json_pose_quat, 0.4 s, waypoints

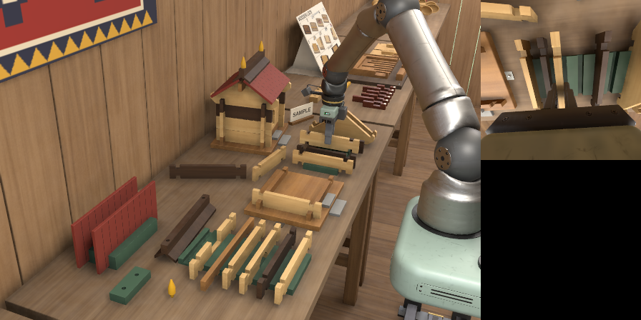R 423 -419 76, 0 0 -100, -1 -100 0, 11. Base. Camera 78 1155 787, 34 -83 -45, -92 -38 1
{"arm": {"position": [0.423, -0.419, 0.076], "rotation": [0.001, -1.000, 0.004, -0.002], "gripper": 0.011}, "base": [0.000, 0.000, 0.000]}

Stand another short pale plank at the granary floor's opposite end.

{"arm": {"position": [0.430, -0.330, 0.113], "rotation": [0.002, -1.000, 0.004, -0.001], "gripper": 0.000}}
